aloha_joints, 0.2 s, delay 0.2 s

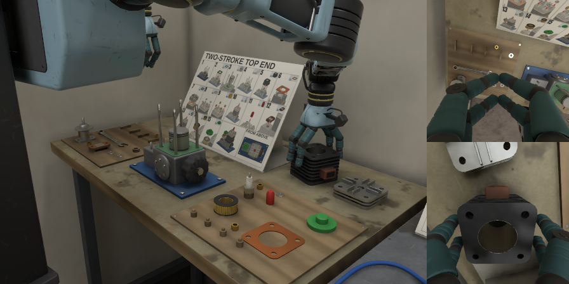R joints 70 25 -91 51 -98 71 56, 585 -219 52, 0 0 -100, -88 48 0, 107, tips 19 -62 131, 19 62 131, -19 61 131, -19 -61 131. L joints 100 58 -102 97 -85 86 -52, 497 293 244, 0 0 -100, 0 -100 0, 0, tips 18 8 130, 19 -6 128, -19 -7 129, -19 7 129. Torso joints 841. Base. Camera -278 -561 412, 74 57 -34, 61 -79 0
[1.746, 1.020, -1.784, 1.691, -1.490, 1.495, -0.910, 0.00, 0.018, 0.008, 0.130, 0.019, -0.006, 0.128, -0.019, -0.007, 0.129, -0.019, 0.007, 0.129, 1.225, 0.438, -1.591, 0.889, -1.715, 1.244, 0.981, 0.96, 0.019, -0.062, 0.131, 0.019, 0.062, 0.131, -0.019, 0.061, 0.131, -0.019, -0.061, 0.131, 0.841, 0.000, 0.000, 0.000]

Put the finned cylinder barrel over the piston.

[1.746, 1.020, -1.784, 1.691, -1.491, 1.495, -0.910, 0.00, 0.018, -0.006, 0.122, 0.019, 0.014, 0.116, -0.019, 0.014, 0.115, -0.019, -0.013, 0.116, 1.225, 0.438, -1.591, 0.889, -1.715, 1.244, 0.981, 0.83, 0.019, -0.053, 0.131, 0.019, 0.054, 0.131, -0.019, 0.054, 0.131, -0.019, -0.054, 0.131, 0.841, 0.000, 0.000, 0.000]
